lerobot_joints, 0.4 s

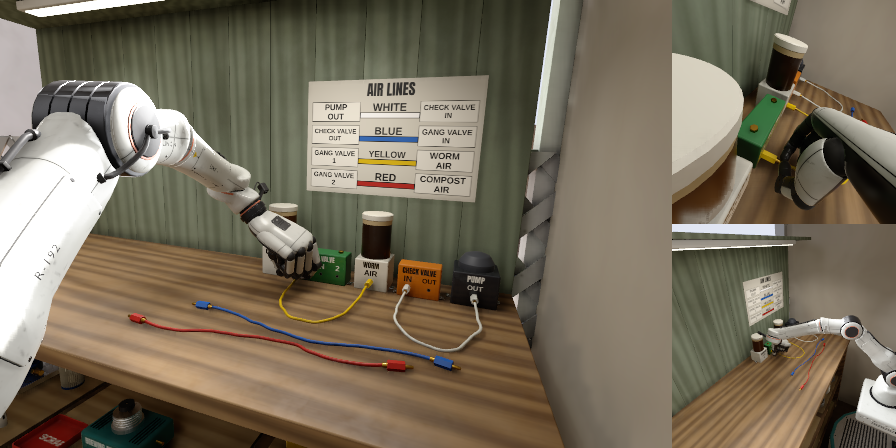R joints -17 40 68 -68 89 99, 785 56 18, 28 0 -96, -1 -100 0, 0, tips 22 57 155, 26 75 158, 9 64 89, -15 61 80, -31 59 72. Torso joints 376. Base. Camera 6 -312 329, 93 32 -19, 34 -94 4
{"j1.pos": -16.6, "j2.pos": 40.1, "j3.pos": 67.7, "j4.pos": -67.7, "j5.pos": 88.6, "j6.pos": 98.9, "grip.pos": 0, "thumb_x.pos": 22.0, "thumb_y.pos": 56.9, "thumb_z.pos": 155.3, "index_x.pos": 26.3, "index_y.pos": 74.9, "index_z.pos": 157.7, "middle_x.pos": 9.5, "middle_y.pos": 64.0, "middle_z.pos": 89.4, "ring_x.pos": -14.6, "ring_y.pos": 60.9, "ring_z.pos": 79.5, "little_x.pos": -31.2, "little_y.pos": 59.3, "little_z.pos": 72.5, "t1.pos": 376.4, "forward.pos": 0.0, "left.pos": 0.0, "turn_left.pos": 0.0}

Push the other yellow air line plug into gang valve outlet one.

{"j1.pos": -16.7, "j2.pos": 40.0, "j3.pos": 67.8, "j4.pos": -67.7, "j5.pos": 88.5, "j6.pos": 98.9, "grip.pos": 0, "thumb_x.pos": 26.0, "thumb_y.pos": 68.9, "thumb_z.pos": 148.3, "index_x.pos": 29.3, "index_y.pos": 61.9, "index_z.pos": 149.7, "middle_x.pos": 8.9, "middle_y.pos": 62.4, "middle_z.pos": 94.3, "ring_x.pos": -14.5, "ring_y.pos": 59.4, "ring_z.pos": 83.5, "little_x.pos": -30.0, "little_y.pos": 58.1, "little_z.pos": 76.2, "t1.pos": 376.4, "forward.pos": -0.2, "left.pos": 0.0, "turn_left.pos": 0.0}
